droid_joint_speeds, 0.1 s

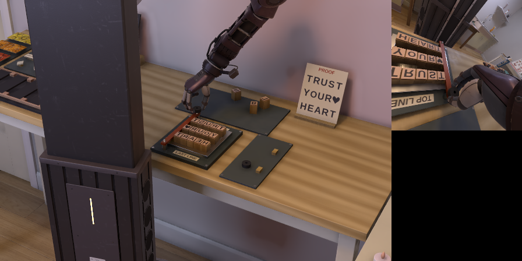R joints 59 45 -126 90 -59 31 69, 263 -165 876, 0 0 -100, -56 83 0, 18, tips 13 23 104, 20 54 105, 5 54 105, -8 36 47, -18 35 43. Torso joints 898. Base. Camera -1359 -616 1858, 81 23 -53, 27 -96 -1

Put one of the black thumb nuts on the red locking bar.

[-0.02, -0.01, 0.02, -0.03, 0.02, 0.01, -0.02, 0.96, 0.000, 0.000, 0.000, 0.000, 0.000, 0.000, 0.000, 0.000, 0.000, 0.000, 0.000, 0.000, 0.000, 0.000, 0.000, 0.000, 0.000, 0.000, 0.00]
